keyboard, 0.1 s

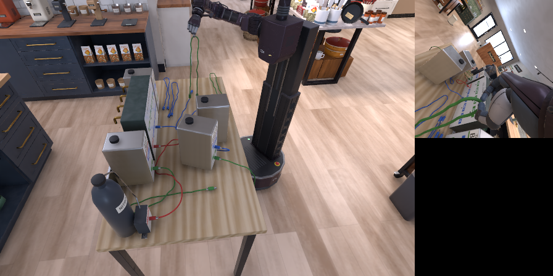R -81 510 1304, -29 93 -22, -4 -24 -97, 0, tips 14 26 91, 16 41 92, 5 38 53, -9 36 47, -18 35 43. Base. Camera 1830, 0 71 70, 100 0 0

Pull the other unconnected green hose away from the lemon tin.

> f12 w7 e2 l1 x1
